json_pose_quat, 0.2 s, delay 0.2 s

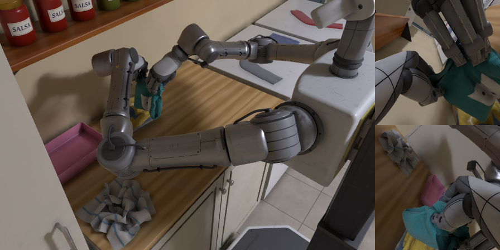R 618 128 226, 40 7 -91, 2 100 9, 3, tips 18 45 133, 20 64 135, 7 63 135, -11 58 132. L 726 128 225, 35 -26 -90, 2 96 -27, 0, tips 18 -48 132, 20 -65 136, 7 -63 135, -11 -56 132. Base. Camera -122 761 915, 51 -54 -67, -73 -68 0
{"right": {"position": [0.618, 0.128, 0.226], "rotation": [0.203, 0.018, 0.978, 0.042], "gripper": 0.003, "thumb": [0.018, 0.045, 0.133], "index": [0.020, 0.064, 0.135], "middle": [0.007, 0.063, 0.135], "ring": [-0.011, 0.058, 0.132]}, "left": {"position": [0.726, 0.128, 0.225], "rotation": [0.179, -0.016, 0.974, -0.137], "gripper": 0.000, "thumb": [0.018, -0.048, 0.132], "index": [0.020, -0.065, 0.136], "middle": [0.007, -0.063, 0.135], "ring": [-0.011, -0.056, 0.132]}, "base": [0.000, 0.000, 0.000]}

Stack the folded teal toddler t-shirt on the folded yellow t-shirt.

{"right": {"position": [0.638, 0.148, 0.225], "rotation": [0.214, 0.023, 0.975, 0.047], "gripper": 0.000, "thumb": [0.022, 0.078, 0.116], "index": [0.021, 0.042, 0.126], "middle": [0.006, 0.051, 0.130]}, "left": {"position": [0.746, 0.147, 0.224], "rotation": [0.185, -0.018, 0.972, -0.146], "thumb": [0.022, -0.078, 0.116], "index": [0.021, -0.040, 0.125], "middle": [0.006, -0.052, 0.130]}}
